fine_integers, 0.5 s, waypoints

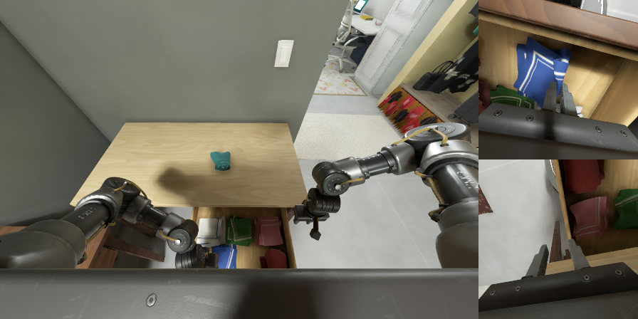R 328 -258 831, 0 0 -100, 0 100 0, 40. L 195 119 708, 4 -17 -99, 0 99 -17, 9. Base. Head 0 52. Camera 125 0 1504, 61 0 -79, 0 -100 0
32816,-25752,83119,-37,31415,16,3996,19529,11931,70781,-52,30937,-2577,851,0,0,0,-4,9092

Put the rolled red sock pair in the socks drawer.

32919,-25672,83160,-38,31412,11,3996,19530,13331,70381,-53,30936,-2606,493,52,0,4,46,9097
